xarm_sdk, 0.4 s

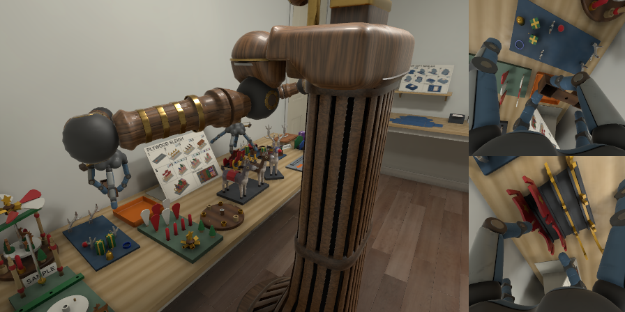R 693 -413 116, 13 1 -99, -43 90 -5, 86, tips 0 -53 179, 146 0 157, 0 52 179, -146 0 157. L 610 459 212, 9 -1 -100, 45 89 3, 28, tips 0 23 178, 119 0 176, 1 -24 178, -118 0 176. Base. Camera -368 931 711, 58 -74 -35, -79 -61 -2
right.set_servo_cartesian([693.3, -413.3, 116.1, -177.0, 7.1, -154.2])
right.set_gripper_position(374)
right.move_thumb(0.0, -53.1, 178.8)
right.move_index(146.2, 0.0, 157.1)
right.move_middle(0.0, 52.4, 178.8)
right.move_ring(-146.1, 0.0, 157.2)
left.set_servo_cartesian([609.8, 458.8, 212.4, 178.0, 4.7, 153.1])
left.set_gripper_position(121)
left.move_thumb(0.0, 23.1, 178.2)
left.move_index(118.6, 0.0, 176.2)
left.move_middle(0.7, -24.3, 177.9)
left.move_ring(-117.5, 0.0, 176.2)
base.move(0.0, 0.0, 0.0)

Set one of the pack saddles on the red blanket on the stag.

right.set_servo_cartesian([693.0, -413.4, 115.7, -177.0, 7.1, -154.2])
right.set_gripper_position(377)
right.move_index(146.2, 0.0, 157.0)
right.move_middle(0.0, 52.8, 178.9)
right.move_ring(-146.2, 0.0, 157.0)
left.set_servo_cartesian([571.0, 364.9, 220.9, 178.6, 4.5, 137.2])
left.set_gripper_position(56)
left.move_thumb(0.0, 10.3, 171.8)
left.move_index(116.4, 0.0, 177.1)
left.move_middle(-1.1, -5.3, 167.9)
left.move_ring(-115.8, 0.0, 177.2)
base.move(-0.1, 0.0, 0.0)
